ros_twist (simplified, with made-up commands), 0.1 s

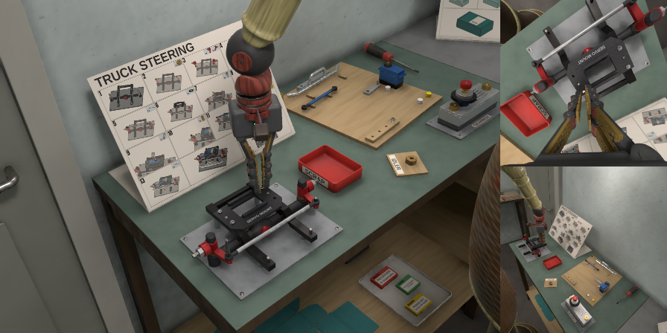R 498 341 957, -1 0 -100, 40 92 0, 7. Base. Camera -200 773 1621, 68 -40 -61, -55 -83 -7

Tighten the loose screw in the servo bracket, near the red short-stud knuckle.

twist: {linear: {x: 0.000, y: 0.000, z: 0.000}, angular: {x: -0.04, y: -0.02, z: 0.14}}
gripper: {position: 0.022}
cmd_vel: {linear: {x: 0.000, y: 0.000}, angular: {z: 0.00}}
